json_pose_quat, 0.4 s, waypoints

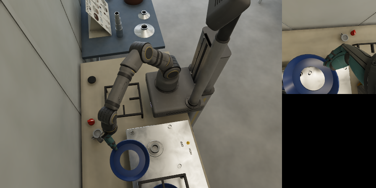R 403 373 239, -34 64 -69, 54 -47 -70, 0, tips 13 33 104, 17 43 104, 3 45 104. Base. Camera 306 636 1181, -7 -49 -87, -99 16 -2
{"arm": {"position": [0.403, 0.373, 0.239], "rotation": [0.392, -0.856, -0.334, 0.043], "gripper": 0.000, "thumb": [0.013, 0.033, 0.104], "index": [0.017, 0.043, 0.104], "middle": [0.003, 0.045, 0.104]}, "base": [0.000, 0.000, 0.000]}

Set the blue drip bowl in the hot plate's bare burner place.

{"arm": {"position": [0.297, 0.349, 0.207], "rotation": [0.377, -0.771, -0.498, 0.126], "thumb": [0.018, 0.061, 0.089], "index": [0.017, 0.026, 0.095], "middle": [0.003, 0.038, 0.100]}}
